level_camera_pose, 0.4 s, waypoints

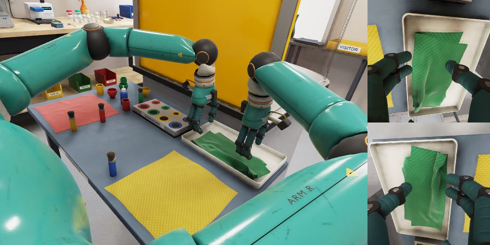R 219 375 532, 12 99 12, -69 17 -71, 50, tips 0 -34 146, 12 33 147, -12 33 147. L 94 379 653, 12 99 12, 68 -17 71, 49, tips 0 34 145, 12 -33 147, -12 -33 147. Base. Camera 470, 3 50 86, 100 -7 0
R555594383512599512431517429050t500500500i500500500m500500500 L523595413512599512568483571049t500500500i500500500m500500500 B500500500

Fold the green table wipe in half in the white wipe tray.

R557595384509599510431513429044t500503500i500496500m500496500 L521594411510599509568487572055t500503500i500497500m500497500
